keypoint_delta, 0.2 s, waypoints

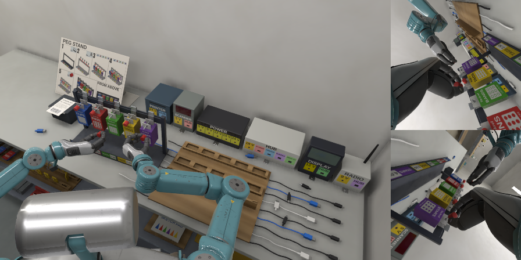R -163 749 709, 27 18 95, -96 -2 28, 11, tips 14 33 124, 21 59 125, 4 57 125. L -329 751 723, 34 16 93, -94 12 33, 10, tips 15 -35 124, 21 -60 125, 4 -60 125. Base. Camera 948, 3 70 72, 100 -5 0

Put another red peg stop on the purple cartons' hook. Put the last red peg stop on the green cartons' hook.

R475521518508456501529453497t501509498i500495499m500498499 L502517558509463501491466506t500492497i500503499m500505498 B500500500
